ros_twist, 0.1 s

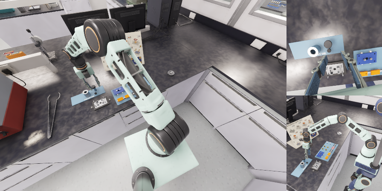R 566 288 954, -1 1 -100, 24 -97 -1, 51. Base. Camera -15 109 1529, 52 -20 -83, -37 -93 0

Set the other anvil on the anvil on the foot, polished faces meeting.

twist: {linear: {x: -0.002, y: 0.051, z: -0.013}, angular: {x: 0.00, y: 0.01, z: 0.57}}
gripper: {position: 0.035}
cmd_vel: {linear: {x: 0.000, y: 0.000}, angular: {z: 0.00}}
